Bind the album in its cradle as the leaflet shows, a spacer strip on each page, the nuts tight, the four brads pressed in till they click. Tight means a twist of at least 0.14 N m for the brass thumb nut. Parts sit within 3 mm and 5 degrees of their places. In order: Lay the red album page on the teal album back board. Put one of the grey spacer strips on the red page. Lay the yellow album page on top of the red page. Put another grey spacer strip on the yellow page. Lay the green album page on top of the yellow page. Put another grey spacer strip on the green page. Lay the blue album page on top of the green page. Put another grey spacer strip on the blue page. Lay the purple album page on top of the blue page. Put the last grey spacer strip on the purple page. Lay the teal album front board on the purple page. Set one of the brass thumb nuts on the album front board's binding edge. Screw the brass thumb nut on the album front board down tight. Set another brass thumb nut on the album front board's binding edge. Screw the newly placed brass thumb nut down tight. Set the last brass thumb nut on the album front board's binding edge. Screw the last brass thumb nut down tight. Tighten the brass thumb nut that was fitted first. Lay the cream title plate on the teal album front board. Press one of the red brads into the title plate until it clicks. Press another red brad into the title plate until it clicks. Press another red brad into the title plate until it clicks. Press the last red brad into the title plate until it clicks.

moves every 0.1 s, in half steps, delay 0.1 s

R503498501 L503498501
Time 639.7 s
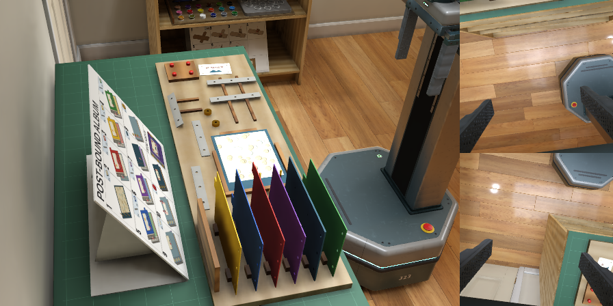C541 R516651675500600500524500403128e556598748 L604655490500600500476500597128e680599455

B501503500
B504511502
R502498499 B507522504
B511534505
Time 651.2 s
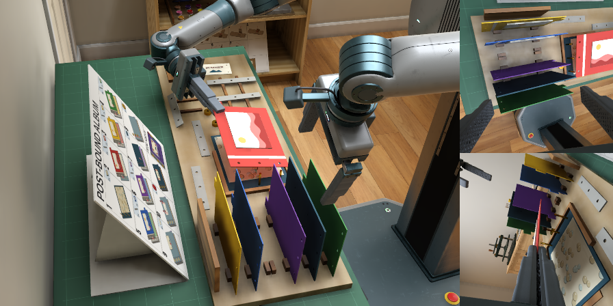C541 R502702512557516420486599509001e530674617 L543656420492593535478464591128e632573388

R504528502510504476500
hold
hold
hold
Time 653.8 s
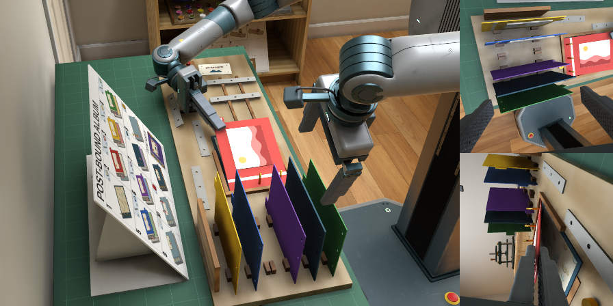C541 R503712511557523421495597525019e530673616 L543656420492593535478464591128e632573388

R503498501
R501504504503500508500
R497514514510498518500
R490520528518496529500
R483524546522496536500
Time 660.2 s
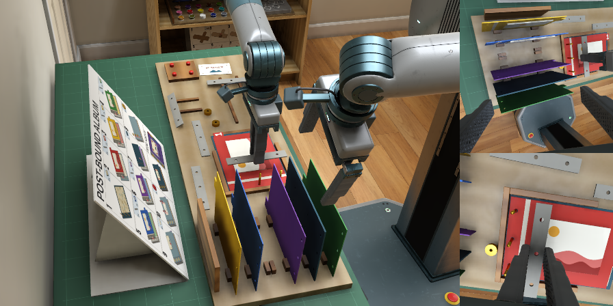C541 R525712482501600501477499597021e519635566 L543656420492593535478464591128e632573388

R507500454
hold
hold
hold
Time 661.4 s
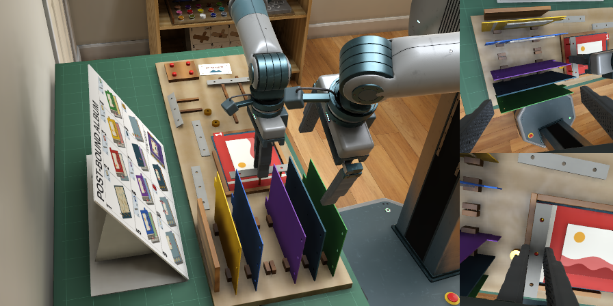C541 R526713476500600500477500597021e520636560 L543656420492593535478464591128e632573388

R502508503
R501512502
R501518502
R501526502
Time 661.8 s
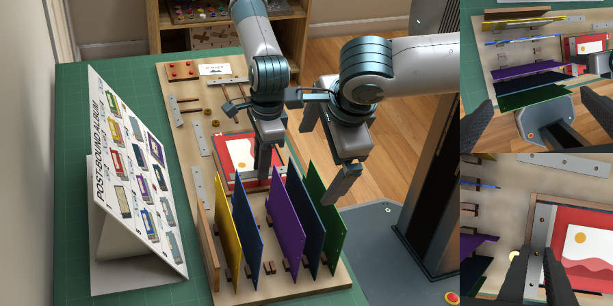C541 R526715476500600500477500597021e521637560 L543656420492593535478464591128e632573388

R502532503
R501532502
R501528502
R501520502
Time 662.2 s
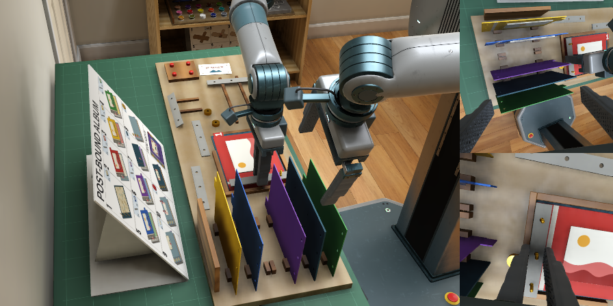C541 R526720476500600500477500597021e521640560 L543656420492593535478464591128e632573388

hold
hold
hold
hold
hold
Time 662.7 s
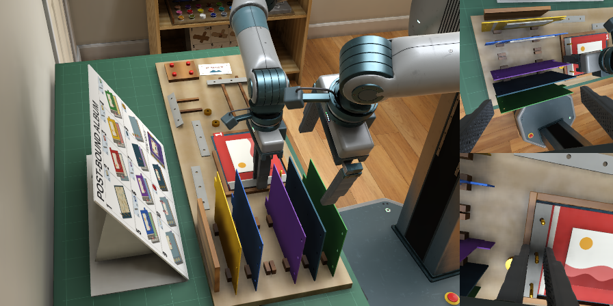C541 R526722476500600500477500597021e521641560 L543656420492593535478464591128e632573388

R502498503
R501498504
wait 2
R502496503500500500510
R501496502500500500508
hold
R501498502
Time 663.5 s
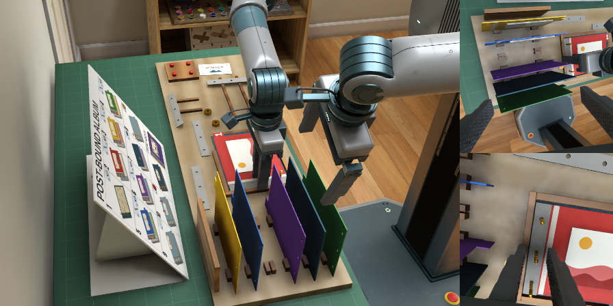C541 R526721476500600500477500597029e521641560 L543656420492593535478464591128e632573388

R502488503
R502470503e497480499
R499448503493500497497e491470511
R496430501485496493500
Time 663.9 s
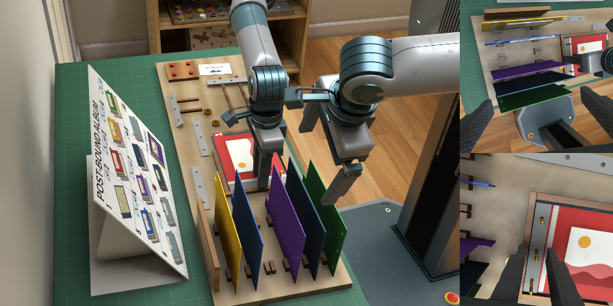C541 R526718476500600500477500597026e521639561 L543656420492593535478464591128e632573388

R491430497471490486500
R483438492451482478500
R478452489436476471500
R472458488426474466500
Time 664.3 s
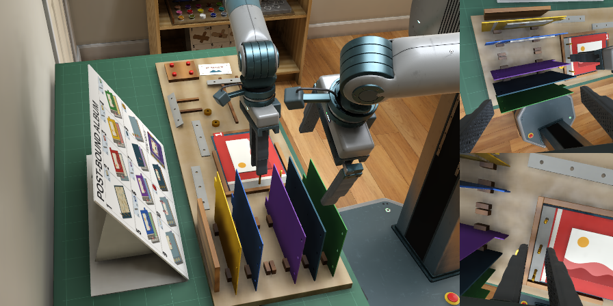C541 R524708474511597479471523593026e517639574 L543656420492593535478464591128e632573388

R472460488420472465500
R470458489417474464500
R470458491416474465500
R467456494417474467500
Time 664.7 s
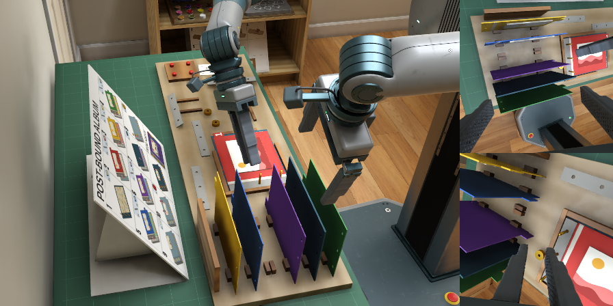C541 R519702472535576445467565568026e519654591 L543656420492593535478464591128e632573388

R467458494421472477500
R467460491427472492500
R470466484435474515500
R470474477447476539500
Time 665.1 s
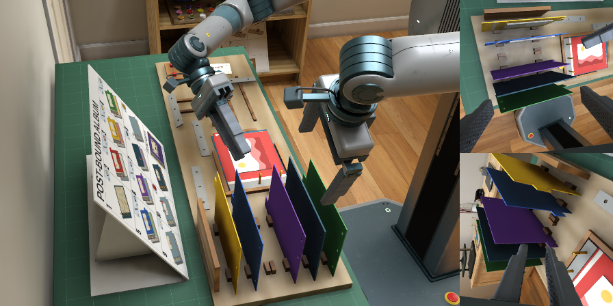C541 R514696471550547427464588532026e525668593 L543656420492593535478464591128e632574388

R471478471453478559500
R469480468458480573500
R469482468460484580500
R469482465462484582500
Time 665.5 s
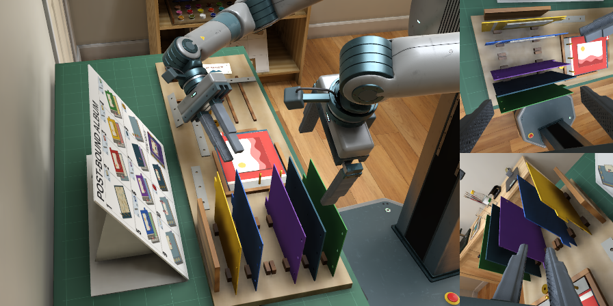C541 R508693466543544421433574505026e526670591 L543656420492593535478464591128e632573388

R469482465460484583500
R469480465460484583500
R470478467462486582500
R470478467463486581500
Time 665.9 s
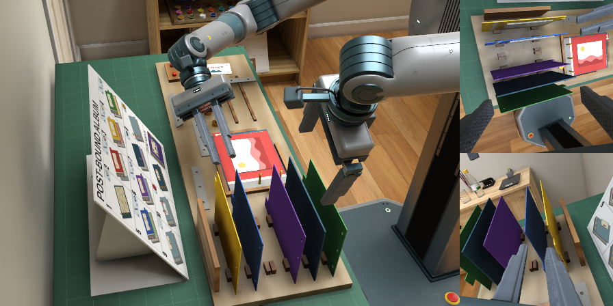C541 R503691460530543415408536486026e527673590 L543656420492593535478464591128e632573388

R475478471468488570500
R481484479474490554500
R489490488483494536500
R494492495
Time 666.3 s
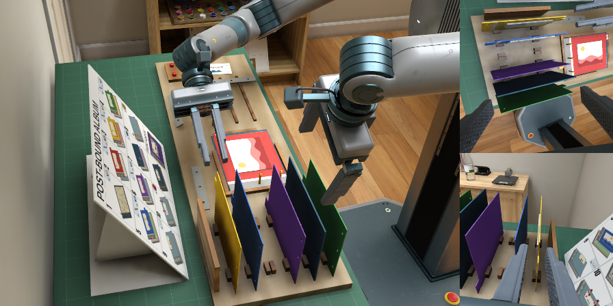C541 R500688455521538410403501477026e528675589 L543656420492593535478464591128e632573388

hold
hold
hold
hold
R504502492
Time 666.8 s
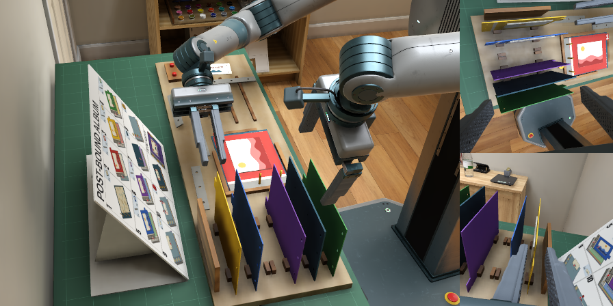C541 R499688455520538410403497477026e529676589 L543656420492593535478464591128e632573388

R509508477
R513518455
R515522441
R515522444
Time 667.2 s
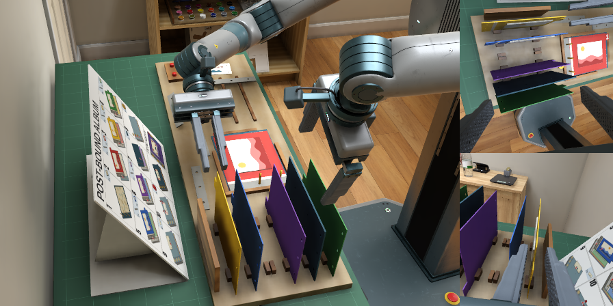C541 R501690449521538410403497477026e529676583 L543656420492593535478464591128e632573388

R512516458
R507510476
hold
hold
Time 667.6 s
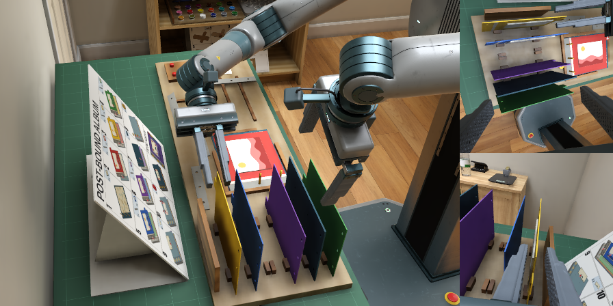C541 R502693443520538410403497477026e530677578 L543656420492593535478464591128e632573388

R503498501498500501474
hold
hold
hold
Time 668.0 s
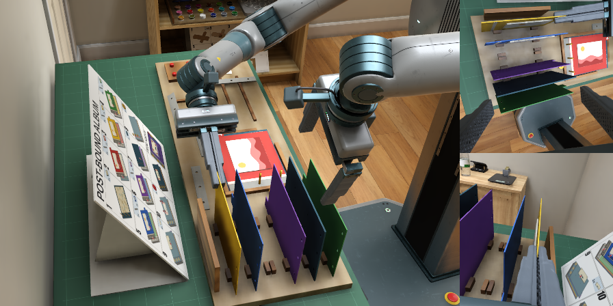C541 R502693443520537409403497477001e531677578 L543656420492593535478464591128e632573388

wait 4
R501478504
R498456508500498500500
R493430522499498498500
R489420541499498498500
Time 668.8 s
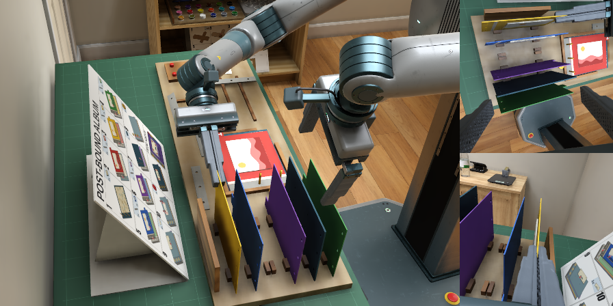C541 R502690443520538410403498477001e529674579 L543656420492593535478464591128e632573388

R483432577499498498500
R476454613
R468474641499498498500
R465486657
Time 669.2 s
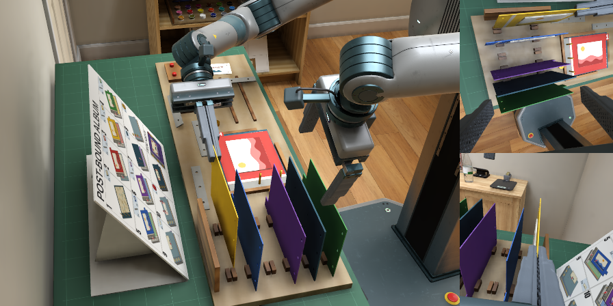C541 R498680456521538410403498477001e526672591 L543656420492593535478464591128e632573388

R462492664501498497500
R463494666
R469498660502500492500
R473502649505500482500
